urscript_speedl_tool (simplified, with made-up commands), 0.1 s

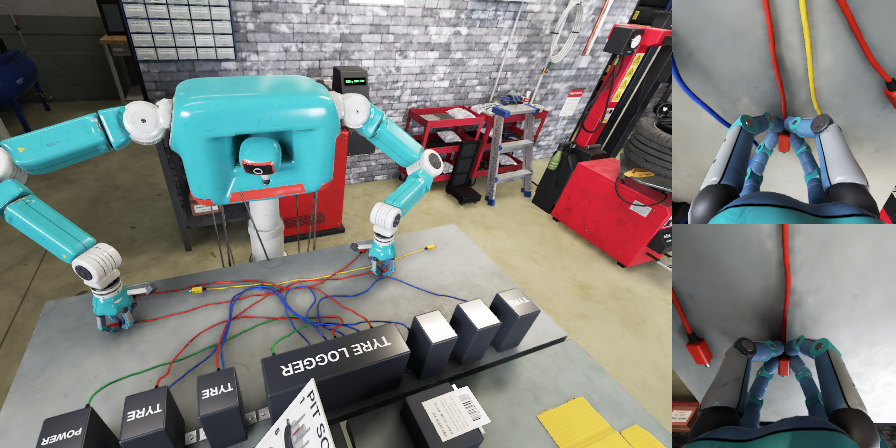R -516 757 540, -7 100 -2, -42 -4 -91, 12, tips 0 -9 120, 10 0 120, 0 16 122, -15 0 122. L 186 757 773, 7 100 0, -77 5 63, 11, tips 0 9 121, 9 0 120, 0 -16 123, -15 0 123. Base. Camera 1591, 3 60 80, 100 -6 0

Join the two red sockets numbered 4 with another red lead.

right: speedl(in_tool([0.022, 0.026, -0.114, -0.02, -0.01, -0.20]), a=5)
right: rq_move(255)
right: set_thumb([0.000, 0.000, 0.000])
right: set_index([0.000, 0.000, 0.000])
right: set_middle([0.000, 0.000, 0.000])
right: set_ring([0.000, 0.000, 0.000])
left: speedl(in_tool([0.012, -0.024, -0.094, 0.03, -0.03, 0.18]), a=5)
left: rq_move(255)
left: set_thumb([0.000, 0.000, 0.000])
left: set_index([0.000, 0.000, 0.000])
left: set_middle([0.000, 0.000, 0.000])
left: set_ring([0.000, 0.000, 0.000])
set_base([0.000, 0.000, 0.00])
